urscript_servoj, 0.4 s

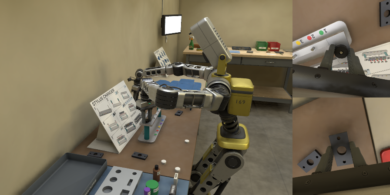R joints 89 29 -104 40 98 -71 18, 640 -318 47, 17 -2 -98, -11 -99 0, 37. L joints 106 47 -104 112 -80 84 -154, 409 183 130, 0 0 -100, 59 81 0, 29. Torso joints 402. Base. Camera 87 1332 707, 26 -90 -35, -96 -27 0
servoj([1.5582, 0.4980, -1.8163, 0.6990, 1.7039, -1.2344, 0.3129]) # right
rq_move(169) # right
servoj([1.8587, 0.8271, -1.8119, 1.9468, -1.4001, 1.4748, -2.6810]) # left
rq_move(187) # left
set_torso([0.402])
set_base([0.000, 0.000, 0.0000])

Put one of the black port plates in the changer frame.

servoj([1.5591, 0.5000, -1.8168, 0.7035, 1.7030, -1.2341, 0.3155]) # right
rq_move(255) # right
servoj([1.8599, 0.8318, -1.8093, 1.9513, -1.3995, 1.4777, -2.6927]) # left
rq_move(165) # left
set_base([0.000, 0.000, 0.0001])
